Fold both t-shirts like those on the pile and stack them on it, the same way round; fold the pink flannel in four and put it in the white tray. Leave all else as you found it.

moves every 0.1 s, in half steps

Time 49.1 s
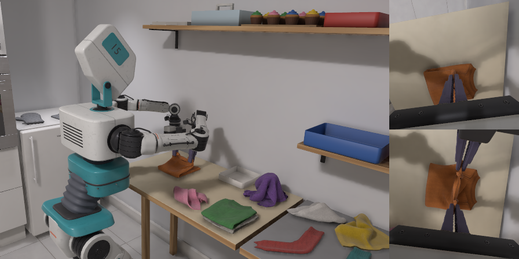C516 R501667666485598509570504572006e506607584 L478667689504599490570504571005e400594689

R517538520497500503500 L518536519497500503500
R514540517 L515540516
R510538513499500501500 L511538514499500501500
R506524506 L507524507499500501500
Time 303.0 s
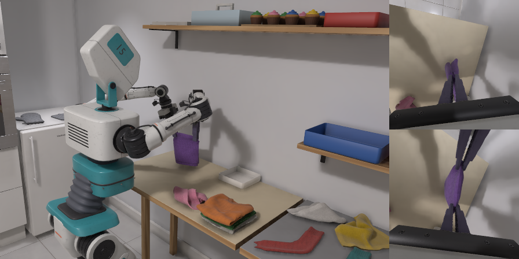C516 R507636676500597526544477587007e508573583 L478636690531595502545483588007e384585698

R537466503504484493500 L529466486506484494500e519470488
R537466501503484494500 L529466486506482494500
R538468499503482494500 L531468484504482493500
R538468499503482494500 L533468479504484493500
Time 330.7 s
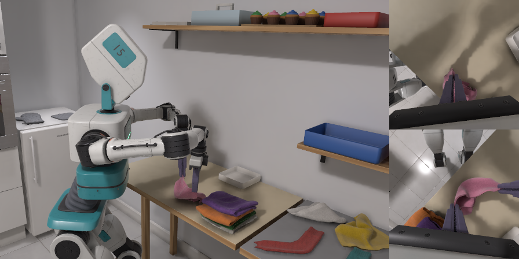C516 R505661571497600506518495598003e487583496 L491660608504600495597497525004e466601682

R496464496504526498500 L512464505496506498500
R498462494504526498500 L514464505496506498500
R496462494504526500500 L512462503496506498500
R496462494504526500500 L512460503498506498500
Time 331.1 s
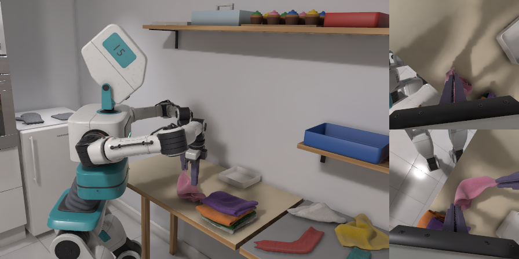C516 R505653570499600509535492593003e485579491 L493653609505600492598496522004e465598684

R497462492504524500500 L514460503498504498500
R499460492504524498500 L514462503496504498500
R499460492504526498500 L514462503496506498500
R496460494504526500500 L512462503498506498500
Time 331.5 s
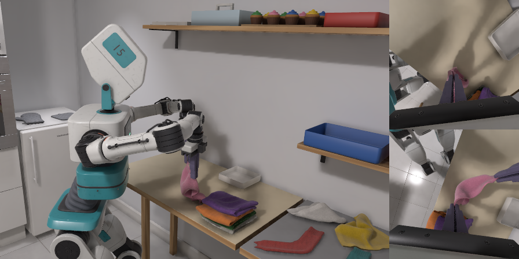C516 R504644568503599512552488585003e482575487 L496644609507599490598495518004e464594684

R498462494504526500500 L510460503498506498500
R499462492504526498500 L508460501496506498500
R497462492504526498500 L506464500496506498500e496480502
R497462492504526502500e485476489 L502464500496504498500
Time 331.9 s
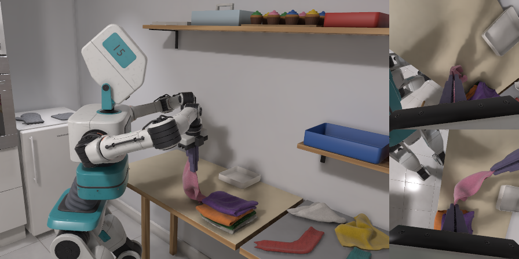C516 R504636566506599515568485572003e479571484 L498636610508599487599494514004e464591684

R497464492504526504500 L502464498496504498500
R496466494506526502500 L502464498496504496500
R496464494506526502500 L500464498
R497464492506526504500 L500464498498502496500
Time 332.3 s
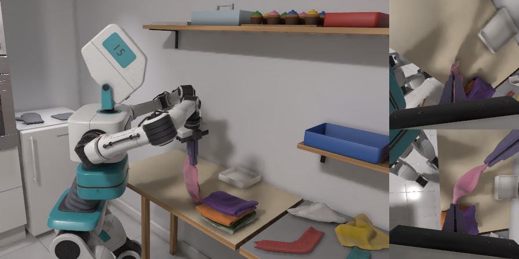C516 R503628565507598517581484557003e476566481 L498627609510598484599492512004e463587684

R497464492508526503500 L500464498496504496500
R497466492508526503500 L500466498496504498500
R495464492506526504500 L500466496496502498500
R495466492506526504500 L498466496496504496500
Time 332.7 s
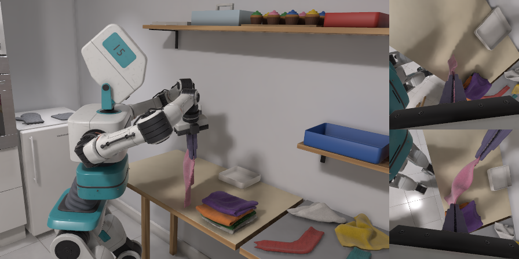C516 R502619563508597521592485536003e473564478 L498619609512597481599490510004e463585684

R497466492506526502500 L498464496496504496500
R497466492506526502500 L496464496496502498500
R495464492506526502500e479482488 L496466496496502498500
R495466490506526504500e479482488 L496468496498504496500
